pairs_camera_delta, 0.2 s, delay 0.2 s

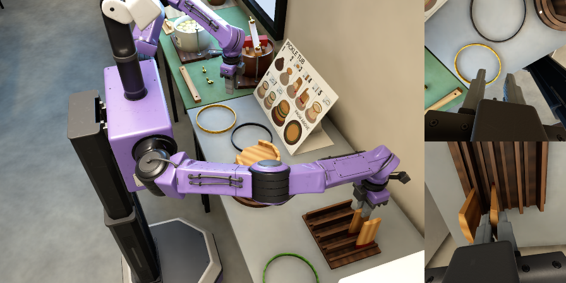R 462 210 1067, 8 74 66, -29 -62 73, 12. L 75 -203 1326, 5 68 73, -47 66 -59, 30. Base. Camera 1084, -5 -68 -73

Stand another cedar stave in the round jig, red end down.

R: position x=-2 y=-13 z=-13 grip=-12 | L: position x=+0 y=+0 z=+0 | base forward=+0 left=+0 turn_left=+0.0
